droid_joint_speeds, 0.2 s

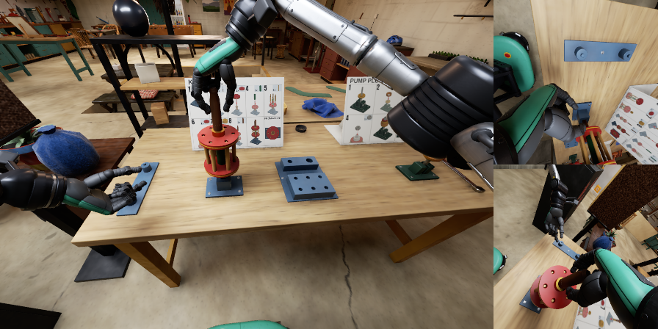R joints 109 18 -74 64 114 -83 -41, 559 28 1080, 0 0 -100, -2 100 0, 28, tips 15 25 124, 24 68 125, 6 69 125, -10 40 64, -22 39 59. L joints 53 98 -53 130 -76 34 -23, 478 239 933, 68 -72 -14, 9 -11 99, 18, tips 15 -24 125, 15 -70 126, 6 -43 74, -10 -40 66, -22 -39 59. Torso joints 196. Base. Head -5 32. Camera 170 -8 1248, 73 -7 -68, -9 -100 2

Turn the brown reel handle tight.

[0.08, -0.56, -0.06, -1.06, 0.39, -0.76, -1.40, 0.71, 0.000, 0.000, 0.000, 0.000, 0.000, 0.000, 0.000, 0.000, 0.000, 0.000, 0.000, 0.006, 0.000, 0.000, 0.000, -0.01, -0.02, 0.00, 0.00, -0.03, 0.00, 0.02, 0.81, 0.000, 0.000, 0.000, 0.000, 0.000, 0.000, 0.000, 0.000, 0.000, 0.000, 0.000, 0.000, 0.000, 0.000, 0.000, 0.004, 0.000, 0.000, 0.00, 0.00, 0.00]
